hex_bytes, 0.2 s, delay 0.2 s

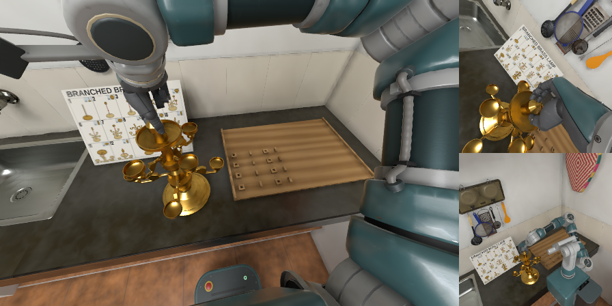R -162 212 258, 0 100 0, -54 0 84, 25, tips 9 25 123, 24 65 125, 6 66 125, -10 40 61, -21 40 55. Base. Head -10 50. Camera 544, 0 77 64, 100 0 0

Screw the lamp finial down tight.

8077F58018117F39E1E7E8167FB7FE80080080080080080080180D7EC7FD8037ED800800800800800
